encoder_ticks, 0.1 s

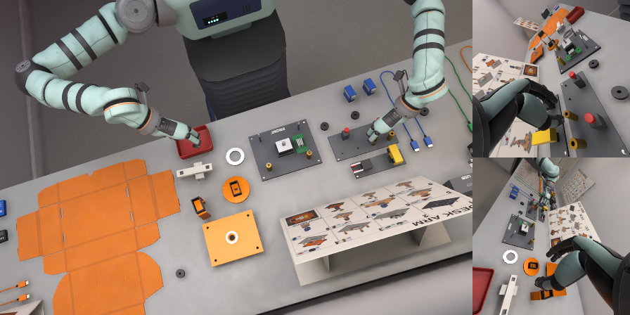R joints 62 87 -37 126 122 -72 18, 427 -205 242, -1 0 -100, 54 84 0, 42, tips 13 12 105, 20 67 106, 5 67 106. L joints 43 69 -32 93 123 -77 -28, 511 300 84, 0 0 -100, -35 94 0, 24, tips 12 -21 104, 20 -57 105, 6 -58 105. Torso joints 209. Base. Camera 854 -46 1124, -36 -5 -93, 26 95 -15
2758,3038,1631,3483,3436,1233,2255,42,13,12,105,20,67,106,5,67,106,2537,2834,1682,3101,3451,1174,1731,24,12,-21,104,20,-57,105,6,-58,105,209,0,0,2048

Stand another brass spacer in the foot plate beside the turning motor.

2758,3038,1630,3482,3436,1233,2255,42,13,12,105,20,67,106,5,67,106,2522,2821,1681,3093,3434,1188,1714,24,12,-21,104,20,-57,105,6,-58,105,209,0,0,2048
